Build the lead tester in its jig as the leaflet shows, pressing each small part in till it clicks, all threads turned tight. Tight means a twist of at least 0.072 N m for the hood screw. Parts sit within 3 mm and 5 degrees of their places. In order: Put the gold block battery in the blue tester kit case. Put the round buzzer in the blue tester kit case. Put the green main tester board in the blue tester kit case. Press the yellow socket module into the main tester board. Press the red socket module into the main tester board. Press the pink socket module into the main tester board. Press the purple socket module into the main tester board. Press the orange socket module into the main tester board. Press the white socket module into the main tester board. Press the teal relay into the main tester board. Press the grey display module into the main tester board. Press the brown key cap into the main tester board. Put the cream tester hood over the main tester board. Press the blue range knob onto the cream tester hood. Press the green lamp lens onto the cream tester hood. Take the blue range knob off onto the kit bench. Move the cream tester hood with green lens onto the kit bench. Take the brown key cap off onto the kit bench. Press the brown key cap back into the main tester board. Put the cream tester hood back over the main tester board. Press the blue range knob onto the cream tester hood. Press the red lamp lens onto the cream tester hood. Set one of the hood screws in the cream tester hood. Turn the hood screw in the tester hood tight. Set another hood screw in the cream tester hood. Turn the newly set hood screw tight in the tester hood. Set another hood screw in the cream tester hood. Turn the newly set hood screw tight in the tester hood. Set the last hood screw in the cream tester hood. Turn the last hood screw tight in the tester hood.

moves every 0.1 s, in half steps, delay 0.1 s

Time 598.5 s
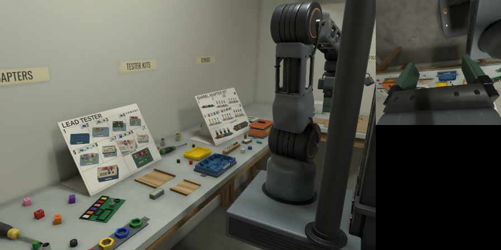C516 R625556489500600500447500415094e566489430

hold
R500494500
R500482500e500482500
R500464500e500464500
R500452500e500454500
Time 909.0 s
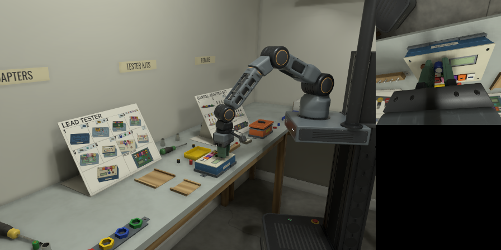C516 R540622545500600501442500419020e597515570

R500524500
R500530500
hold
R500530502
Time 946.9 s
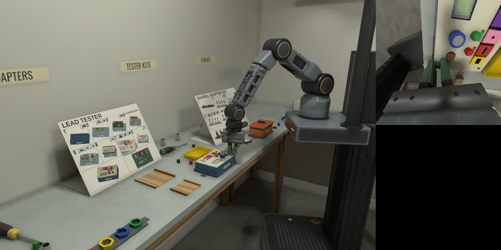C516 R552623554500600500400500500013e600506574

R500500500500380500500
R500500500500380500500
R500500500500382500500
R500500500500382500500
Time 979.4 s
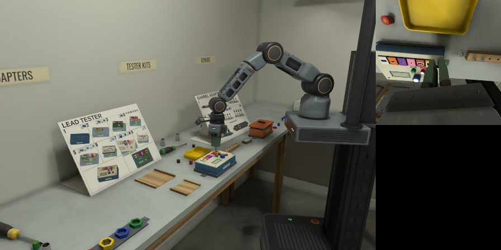C516 R534618567499600497536503593008e594510583

R502506500
R500508500
R500510500
R500512500
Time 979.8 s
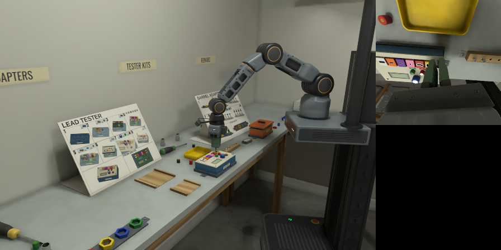C516 R534620567499600497536503593008e594511583

R500512500
R500510500
R500510500
R500510500
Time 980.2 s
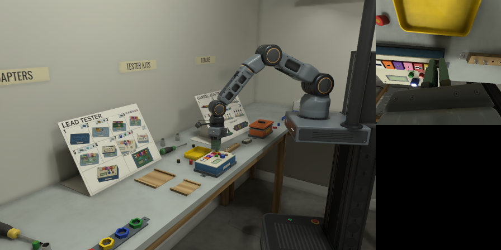C516 R534623567499600497536504593008e593513583

R500508500
R500496500
hold
hold
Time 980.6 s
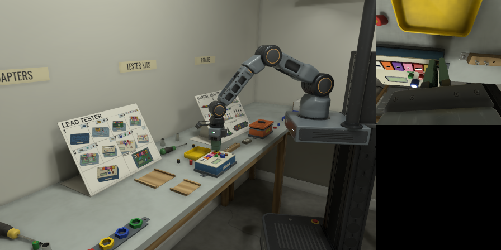C516 R534623567499600497536503593007e593513583

hold
hold
hold
R500500500498546498500
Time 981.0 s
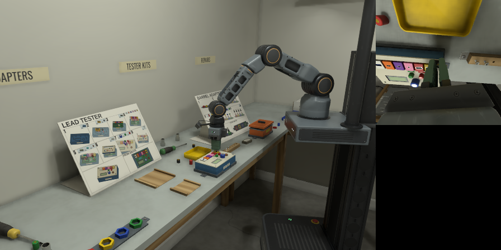C516 R534622567499600497539503592007e593513583

R500500500498592496500
R500500500500612496500
R500500500500612496500
R500500500498612496500
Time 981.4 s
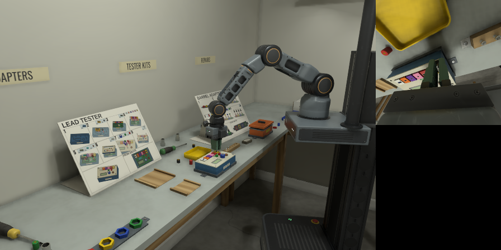C516 R534622567499600497594502535007e593513583

R500500500498612496500
R500500500500614496500
R500500500500614496500
R500500500498612496500
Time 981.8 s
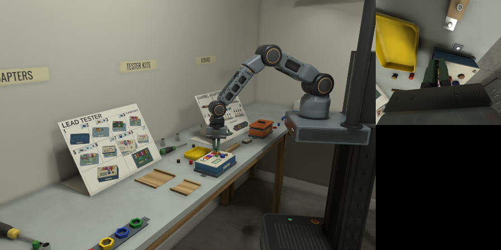C516 R534622567499600497593500464007e593513583

R498500500498614496500
R498500500498614496500
R500500500498612496500
R500500500498612496500
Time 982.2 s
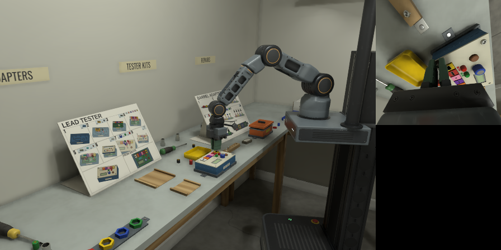C516 R534622567499600496526497404007e593513583

R500500500500614496500
R500500500500614496500
R500500500498614498500
R500500500498612498500
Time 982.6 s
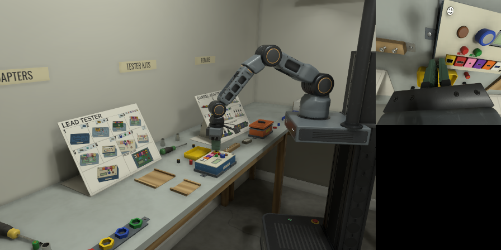C516 R534622567499600497446496416007e593513583

R500500500498612496500
R500500500498614496500
R500500500498614496500
R500500500498614496500
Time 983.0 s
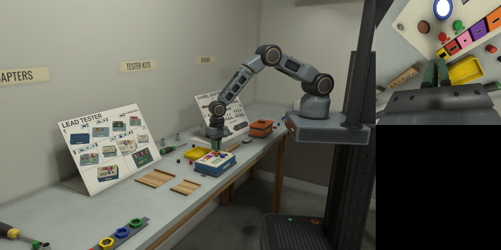C516 R534622567499600496404498474007e593513583

R500500500500614496500
R500500500500612496500
R500500500498614496510
R500500502498614496505
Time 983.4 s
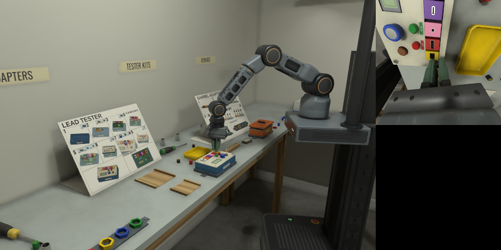C516 R534622567499600496416501554007e593513583

R500500502500598496500
R500500500500518500500
R500500498500432504500
R500500500502390504500
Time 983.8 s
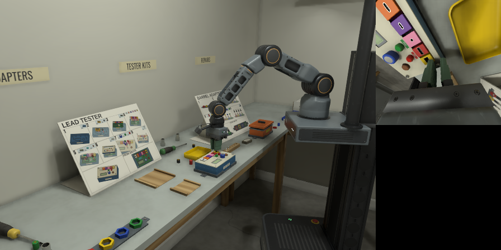C516 R534622567499600496419501559012e593513583

R500500500502382504500
R500500500502380504500
R500500500502380504500
R500498500502382504500
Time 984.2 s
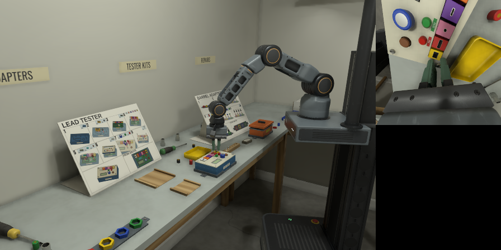C516 R534622567499600497403498475012e593513583

R500500500502382504500
R500500500500380504500
R500500500500380502500
R500500502502382504500
